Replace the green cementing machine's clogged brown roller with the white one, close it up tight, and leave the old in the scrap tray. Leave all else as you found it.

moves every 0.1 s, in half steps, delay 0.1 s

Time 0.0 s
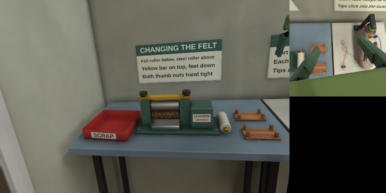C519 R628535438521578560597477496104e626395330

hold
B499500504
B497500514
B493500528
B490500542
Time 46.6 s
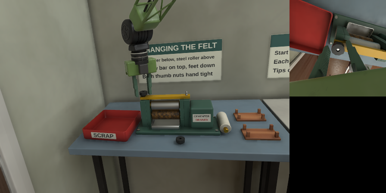C519 R493571448500600500595500531042e548453363

hold
R500500500500534500500
R500500500500568500500
R500500500500580500500
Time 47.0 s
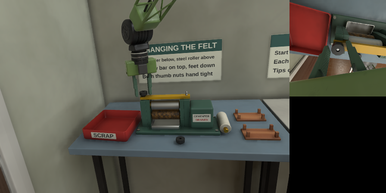C519 R493571448500600500600500507042e548453363

R500500500500580500500
R500500500500580500500
R500500500500580500500
R500500500500580500500
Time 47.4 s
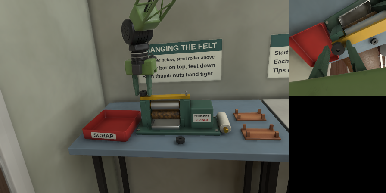C519 R493571448500600500586500448042e549453363

R500500500500580500500
R500500500500580500500
R500500500500578500500
R500500500500578500500
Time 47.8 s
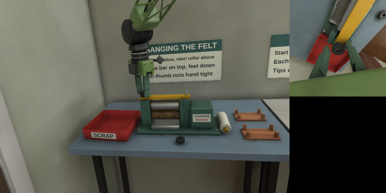C519 R493571448500600500541500409042e549453363

R500500500500580500500
R499500498500580500500
R499500498500580500500
R500500500500580500500
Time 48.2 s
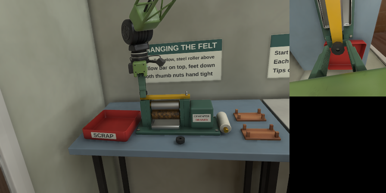C519 R493571448500600500482500402042e548452363

R501500502500580500500
R500500500500580500500
R500500500500578500500
R500500500500578500500
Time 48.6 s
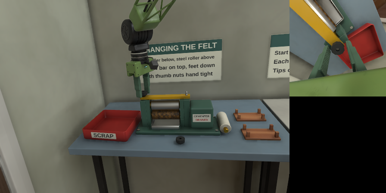C519 R493571448500600500429500429042e548453363

R500500500500580500500
R500500500500580500500
R500500500500580500500
R500500500500580500500
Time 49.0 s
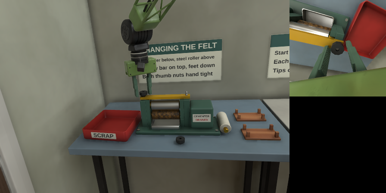C519 R493571448500600500402500483042e548453363

R500500500501580502500
R500500500501580502500
R500500500500580500500
R500500500498578501500
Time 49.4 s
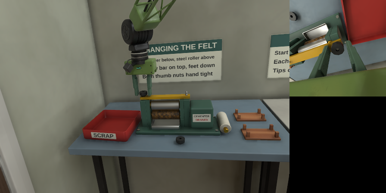C519 R493571448500600500409500542042e548453363

R500500500500578500500
R502498499500580500500
R499500498500580500500
R500500500500580500500
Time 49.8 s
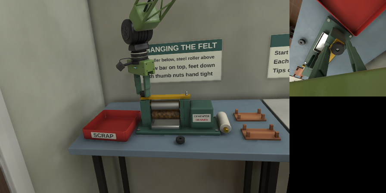C519 R493571448500600500449500586042e548452363

R498502501500580500500
R500500500500580500500
R500500500500580500500
R500500500500578500500
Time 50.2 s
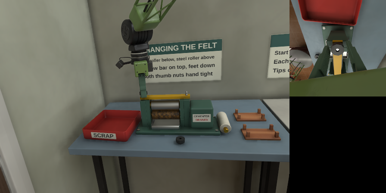C519 R493571448500600500508500600042e548453363

R500500500500578500500
R500500500500580500500
R500500500500572500477
R500500500500544500500
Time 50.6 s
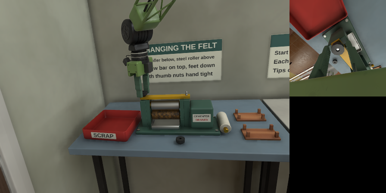C519 R493571448500600500561500579038e548453363

R500500500500520500500
hold
hold
R500498500500466500500
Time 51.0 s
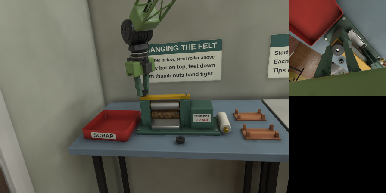C519 R493571448500600500568500573029e548453363

R500498500500432500500
R500498500500420500500
R500498500500420500500
R500498500500420500500
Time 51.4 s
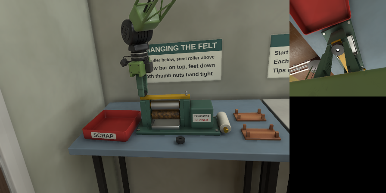C519 R493571448500600500519500598028e548453363

R501498502500418500500
R501498502500418500500
R501498502500420500500
R501498502500420500500
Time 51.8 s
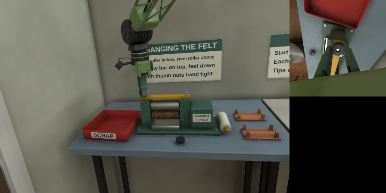C519 R493571448500600500459500591028e548453363

R501498502500420500500
R501498502500420500500
R501498502500420500500
R501498502500420500500
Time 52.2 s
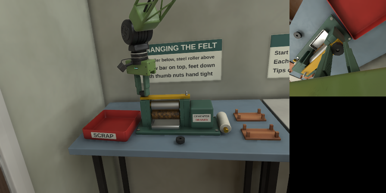C519 R493571448500600500414500551028e548453363

R501498502500420500500
R499498503500420500500
R499498503500420500500
R499498503500418500500
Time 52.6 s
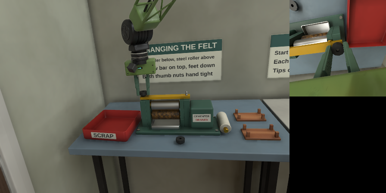C519 R493571448500600500400500493028e548452363

R499498503500418500500
R499498503500420500500
R499498503500420500500
R499498503500420500500
